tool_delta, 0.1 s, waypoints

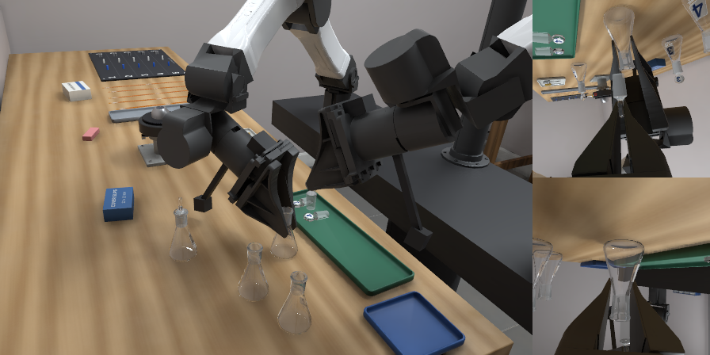R 45 371 544, 74 49 -46, 55 -3 84, 21. L 81 292 533, -70 50 51, -62 -7 -78, 5. Camera 417, 2 47 88, 100 -4 0

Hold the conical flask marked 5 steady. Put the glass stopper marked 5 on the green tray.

R500500500500501500496 L511487488498512507495
